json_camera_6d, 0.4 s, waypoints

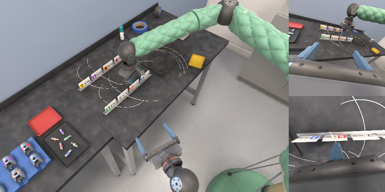R -74 -79 994, -1 56 83, -51 71 -48, 0. L 30 146 714, -44 -59 67, 88 -43 20, 110. Camera 826, -1 -57 -82
{"right": {"position": [-0.074, -0.079, 0.994], "rotation": [0.860, 0.428, -0.279, -0.511, 0.712, -0.481], "gripper": 0.000}, "left": {"position": [0.030, 0.146, 0.714], "rotation": [-0.171, -0.682, -0.711, 0.879, -0.431, 0.202], "gripper": 0.110}}

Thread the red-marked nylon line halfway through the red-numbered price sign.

{"right": {"position": [-0.071, -0.075, 0.994], "rotation": [0.899, 0.330, -0.286, -0.435, 0.739, -0.514], "gripper": 0.000}, "left": {"position": [0.030, 0.146, 0.715], "rotation": [-0.171, -0.682, -0.711, 0.879, -0.431, 0.202], "gripper": 0.110}}
